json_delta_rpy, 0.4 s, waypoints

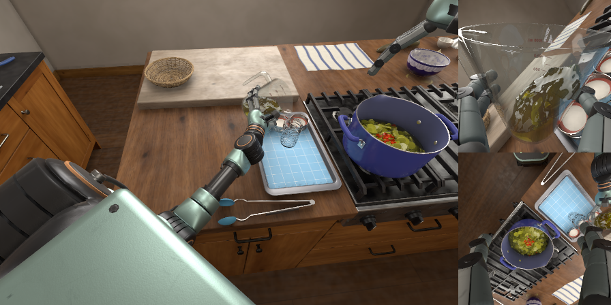R 626 11 410, 0 0 -100, 0 100 0, 126, tips 0 -75 146, 12 74 147, -12 74 147. L 702 355 139, 93 36 -4, 22 -65 -72, 108, tips 0 63 146, 12 -62 147, -12 -61 147. Camera 116 50 644, 50 40 -77, 63 -78 0

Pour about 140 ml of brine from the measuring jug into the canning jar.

{"right": {"position": {"x": -0.9, "y": -0.2, "z": 0.0}, "rotation": {"roll": 0.1, "pitch": -0.1, "yaw": 0.0}}, "left": {"position": {"x": -0.6, "y": 0.3, "z": 0.9}, "rotation": {"roll": 0.2, "pitch": 0.0, "yaw": 0.0}, "grip": 0.73, "thumb": {"thumb_x": 0.0, "thumb_y": -26.9, "thumb_z": 2.0}, "index": {"index_x": 0.0, "index_y": 22.0, "index_z": 2.0}, "middle": {"middle_x": 0.0, "middle_y": 20.0, "middle_z": 1.1}}}
